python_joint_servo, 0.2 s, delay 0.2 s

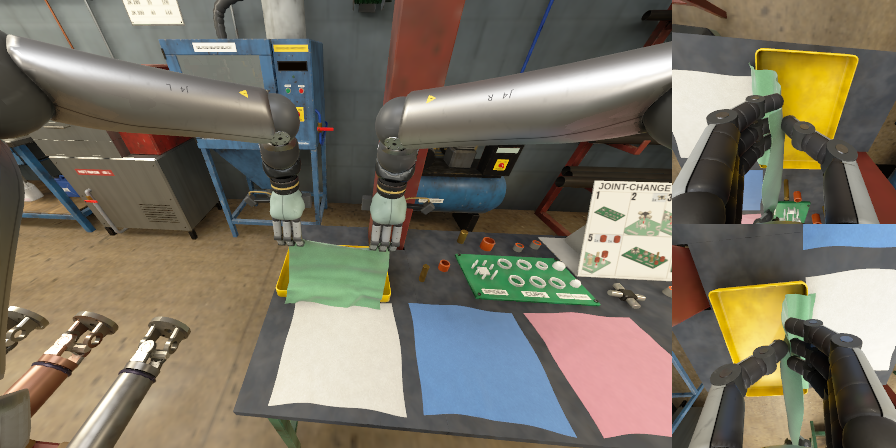R joints 130 10 -125 87 -64 39 -17, 573 -63 180, 2 1 -100, -100 -3 -2, 0, tips 0 -5 142, 23 10 147, 0 12 147, -23 9 146. L joints 133 22 -130 95 -65 36 -21, 570 162 179, 3 0 -100, 100 3 3, 0, tips 0 6 143, 23 -10 147, 0 -10 144, -23 -10 147. Torso joints 653. Base. Head 6 37. Camera 142 9 562, 79 8 -61, 10 -100 0
right.servo_j([2.267, 0.172, -2.187, 1.523, -1.113, 0.688, -0.293])
right.gripper.move(0.000)
right.move_thumb(0.000, -0.005, 0.142)
right.move_index(0.023, 0.010, 0.147)
right.move_middle(0.000, 0.012, 0.147)
right.move_ring(-0.023, 0.009, 0.146)
left.servo_j([2.319, 0.378, -2.260, 1.650, -1.142, 0.623, -0.370])
left.gripper.move(0.000)
left.move_thumb(0.000, 0.006, 0.143)
left.move_index(0.023, -0.010, 0.147)
left.move_middle(0.000, -0.010, 0.144)
left.move_ring(-0.023, -0.010, 0.147)
torso.move(0.653)
base.move(0.000, 0.000, 0.000)
head.move(0.098, 0.650)

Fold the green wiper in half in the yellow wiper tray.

right.servo_j([2.226, 0.150, -2.212, 1.459, -1.081, 0.641, -0.315])
right.move_thumb(0.000, -0.001, 0.140)
right.move_middle(0.000, 0.003, 0.143)
right.move_ring(-0.023, 0.010, 0.147)
left.servo_j([2.255, 0.370, -2.238, 1.585, -1.149, 0.551, -0.404])
left.move_thumb(0.000, 0.002, 0.141)
left.move_middle(0.000, -0.003, 0.141)
left.move_ring(-0.023, -0.010, 0.146)
torso.move(0.652)
